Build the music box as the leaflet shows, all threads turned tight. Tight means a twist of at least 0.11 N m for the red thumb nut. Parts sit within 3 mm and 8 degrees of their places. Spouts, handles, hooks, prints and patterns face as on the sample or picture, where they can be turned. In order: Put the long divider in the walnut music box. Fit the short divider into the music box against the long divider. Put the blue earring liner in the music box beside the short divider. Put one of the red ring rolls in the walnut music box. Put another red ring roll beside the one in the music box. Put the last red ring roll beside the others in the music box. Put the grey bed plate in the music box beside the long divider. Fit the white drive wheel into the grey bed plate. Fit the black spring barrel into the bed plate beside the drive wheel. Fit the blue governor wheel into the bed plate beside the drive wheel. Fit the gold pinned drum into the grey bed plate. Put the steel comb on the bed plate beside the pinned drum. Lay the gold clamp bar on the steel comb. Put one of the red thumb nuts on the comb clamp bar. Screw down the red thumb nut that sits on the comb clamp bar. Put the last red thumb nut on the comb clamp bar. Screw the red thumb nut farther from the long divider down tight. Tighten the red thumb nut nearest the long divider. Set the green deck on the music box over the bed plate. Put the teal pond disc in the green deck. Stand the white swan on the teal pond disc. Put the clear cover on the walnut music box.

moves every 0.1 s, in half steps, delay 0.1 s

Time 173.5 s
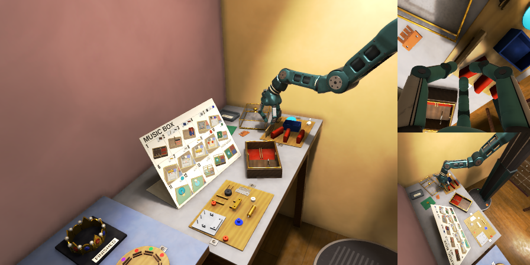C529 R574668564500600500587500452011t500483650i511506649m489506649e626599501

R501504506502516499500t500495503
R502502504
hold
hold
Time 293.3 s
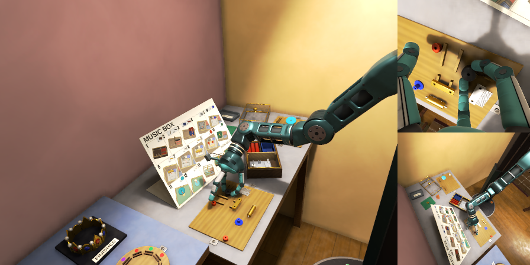C529 R508681453478595478567531568073t500413651i521512654m480512654e584613441

R500478500
R498464501
R501458502i498499500m502499500
R500458500
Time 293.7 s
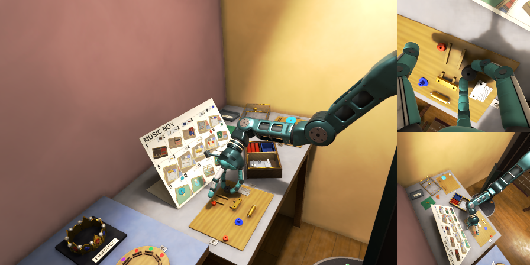C529 R508675453478595478567531568074t500413651i521512655m480512654e586615440

R502466499i497498500m503499500
R500476500
R500488500
hold
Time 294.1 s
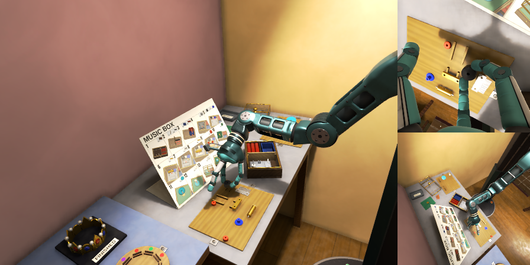C529 R508670453478595478567531567073t500413651i521512655m480512655e586615439

hold
hold
R510496509500502500500
R522492524500504500500
R539490543500508500500
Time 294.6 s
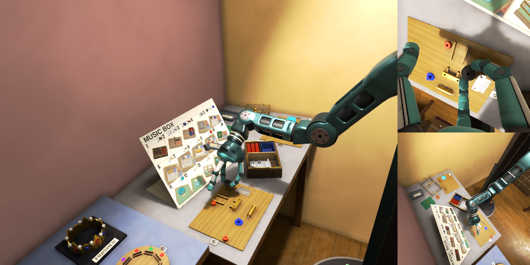C529 R509669454478595478568531567073t500413651i521512655m480512655e588616440

R555488556500512500500
R568490568499514498500
R574492577500516500500
R576498578500516500500
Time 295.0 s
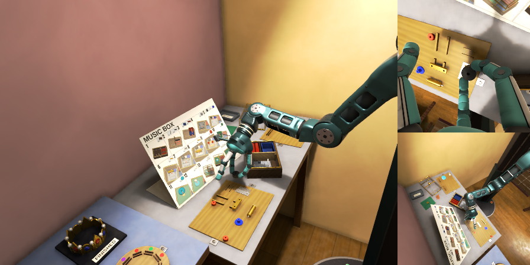C529 R521667467476595480573531561073t500413651i521512655m480512655e596618443

R573504575500516500500
R562516564499512498500
R549524550499510498500
R529526532
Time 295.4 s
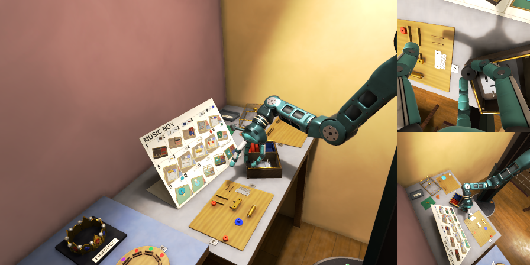C529 R535669482474595482579532553073t500413651i521512655m480512655e602618447

R514526516502504499500
R504522505
R502514499
R500506500
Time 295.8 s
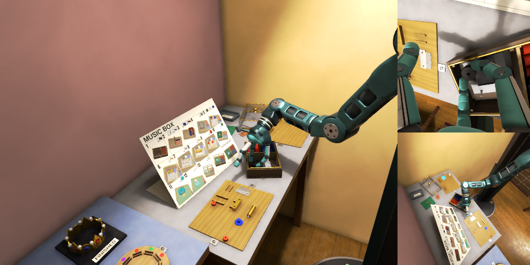C529 R538674485474595483580531551073t500413651i521512655m480512655e603618448

hold
hold
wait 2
R499502498
R501510497
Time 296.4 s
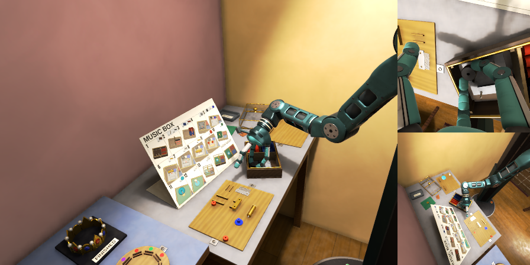C529 R538674485474595483580531551073t500413651i521512655m480512655e603618448

R501520497
R500522500
R500516500
R500508500
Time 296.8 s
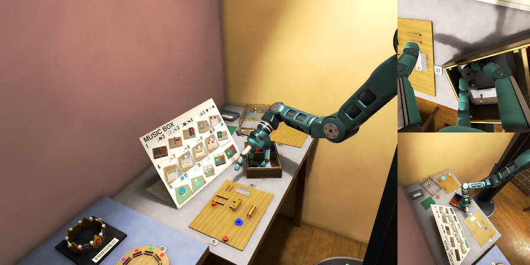C529 R538678485474595483580531551073t500413651i520512655m480512655e602618448

hold
Ri499500500
hold
Ri502501500m497501499
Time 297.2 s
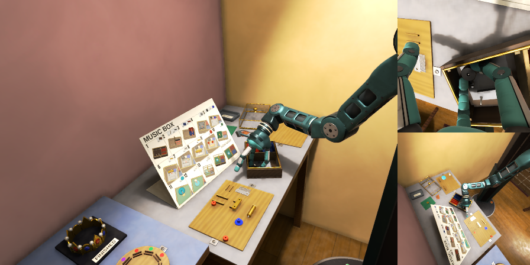C529 R538679485474595484580531551072t500413651i520511655m480512655e602618448

Ri503502500
hold
Ri504502500m497501499
Ri504502501
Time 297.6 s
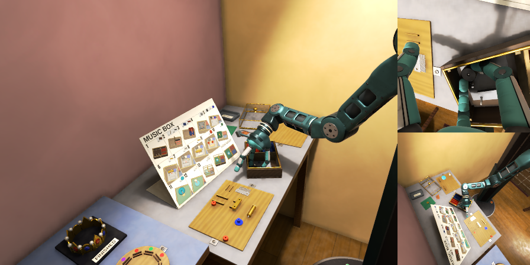C529 R538679485474595483580531551075t500413651i521512654m477513654e602618448

Ri505503501m498501499
Ri503502501
Rm500500499
Ri501501501
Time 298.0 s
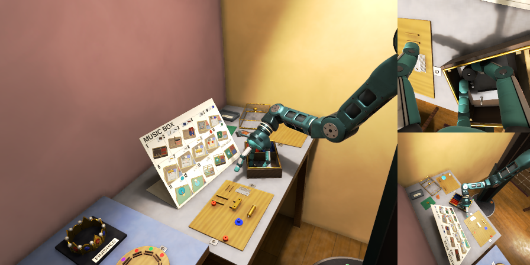C529 R538679484474595483580531551076t500413651i521512654m476514653e602618448

Ri500500501
Ri499499501
hold
Ri500500501
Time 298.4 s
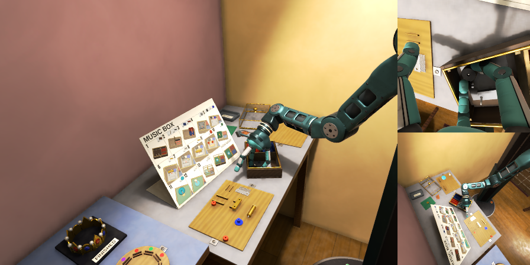C529 R538679485474595484580531551075t500413651i520512655m476514653e602618448

R502502499i502501501
Ri504502501
R501498497i505503501
R501490497
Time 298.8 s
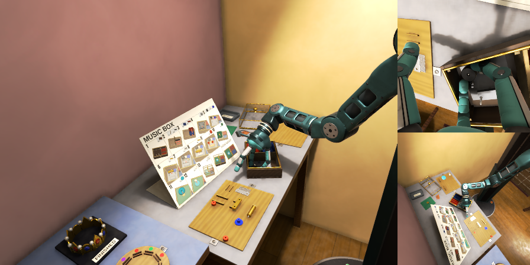C529 R538678485474595484580531551076t500413651i521512655m476514653e602618448

R500478500
R501468502
R501462502i499500499
R499462498i501501499
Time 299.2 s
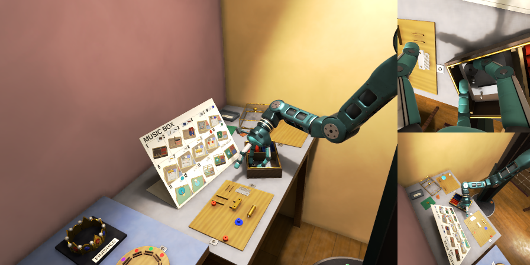C529 R538673485474595484580531551079t500413651i524514656m476514653e603619447

R499468498i502501499
R499478498
R501490502i501501499
R501496502i500500499
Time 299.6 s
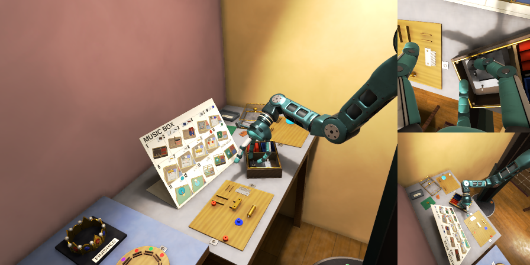C529 R538668485474595483580531551080t500413651i526515655m476514653e603619447

hold
Ri499499499
R499500496t500512502i494497499m503499500
R494500485502498499500t500522502i493496499m504497500
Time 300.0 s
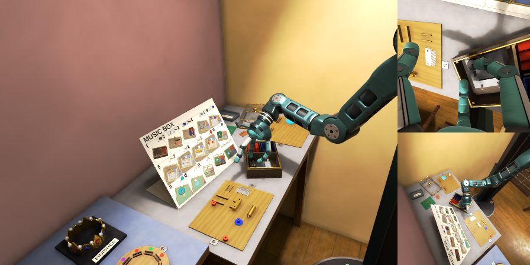C529 R538668485474595483580531551077t500415652i524514653m476514653e603619447

R489500470503496497500t500525501i493496499
R480500448505494496500t500521499i494497499m505497500
R473500427506492493500t500517499m505497500
R468500407509488490500t500514500
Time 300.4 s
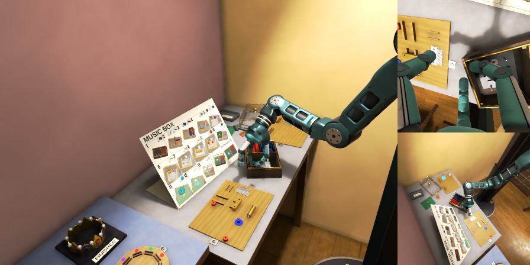C529 R535668475477596486579527555047t500444652i517510652m482510653e602621441

R464498398509486490500t500512500m503498500
R463500394509486490500t500512500
R463500396509488490500t500512500
R463502396509488490500t500512500
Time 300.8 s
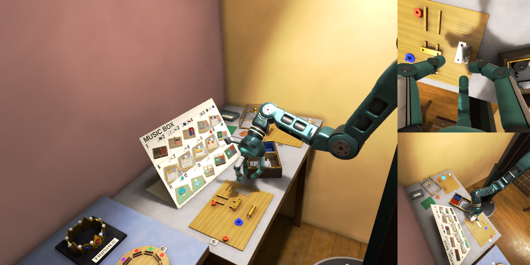C529 R527668453486599491575516564034t500460653i516509652m485509653e601624430

R463502396509486490500t500512500
R463506394509486490500t500512500
R464510398507486489500t500512500
R468514407505488490500t500509500
